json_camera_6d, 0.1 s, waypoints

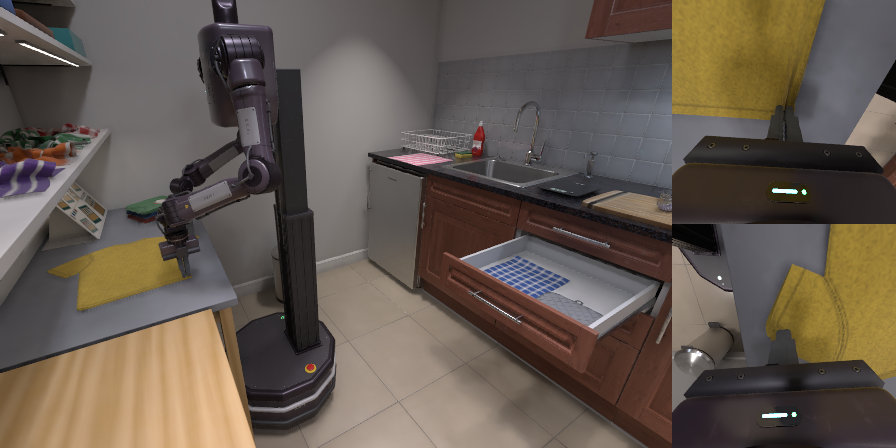R -612 45 1365, 2 92 39, -82 24 -52, 0. L -503 164 1079, 2 92 39, 82 -24 52, 2. Base. Camera 1356, -2 -92 -39
{"right": {"position": [-0.612, 0.045, 1.365], "rotation": [0.575, 0.311, -0.757, -0.818, 0.236, -0.524], "gripper": 0.000}, "left": {"position": [-0.503, 0.164, 1.079], "rotation": [-0.571, -0.310, 0.760, 0.821, -0.238, 0.519], "gripper": 0.002}, "base": [0.000, 0.000, 0.000]}

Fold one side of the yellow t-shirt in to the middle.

{"right": {"position": [-0.615, 0.046, 1.363], "rotation": [0.572, 0.313, -0.758, -0.820, 0.237, -0.521], "gripper": 0.001}, "left": {"position": [-0.505, 0.167, 1.077], "rotation": [-0.584, -0.309, 0.751, 0.812, -0.242, 0.532], "gripper": 0.001}, "base": [0.000, 0.000, 0.000]}
